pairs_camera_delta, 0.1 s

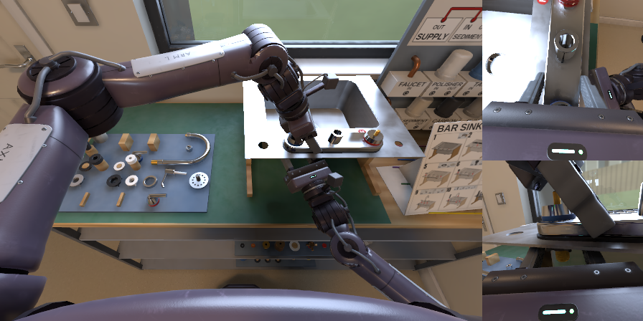R 141 -39 583, -35 -85 39, 93 -29 22, 54. L 192 -55 547, 57 49 66, 1 80 -60, 57. Base. Head 0 53. Camera 646, 0 -60 -80

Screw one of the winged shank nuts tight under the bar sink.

R: position x=+1 y=+0 z=+1 rotation rx=+0.0 ry=+5.8 rz=+6.9 | L: position x=+0 y=+1 z=+1 rotation rx=+0.0 ry=-0.1 rz=+0.1 grip=-10 | base forward=+0 left=+0 turn_left=+0.0
